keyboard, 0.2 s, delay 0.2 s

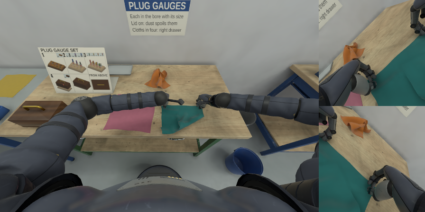R 268 579 409, 0 100 0, -14 0 99, 3, tips 15 40 123, 23 59 125, 6 57 125, -10 40 65, -21 39 59. L 38 579 420, 0 100 0, -19 0 -98, 3, tips 15 -39 123, 23 -58 124, 6 -56 124, -10 -40 66, -21 -39 59. Base. Head 0 54. Camera 1493, 0 81 58, 100 0 0

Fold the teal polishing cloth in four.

R> x3 thumb 1 11 -6 index 0 -6 -3 middle -1 -6 -3 ring 0 0 -1 little 0 1 -2 L> x3 thumb 2 -14 -6 index -1 7 -3 middle -1 7 -3 ring 0 0 -1 little 0 0 -1
